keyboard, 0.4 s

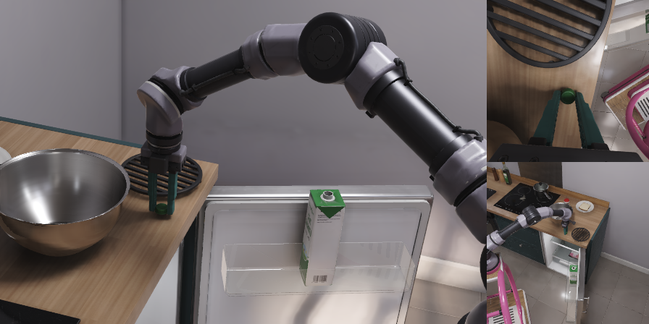R -95 907 1357, 0 100 0, 98 0 -21, 26. Camera 1821, 4 50 86, 100 -8 0

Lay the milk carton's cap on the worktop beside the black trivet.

> d1 w2 x26
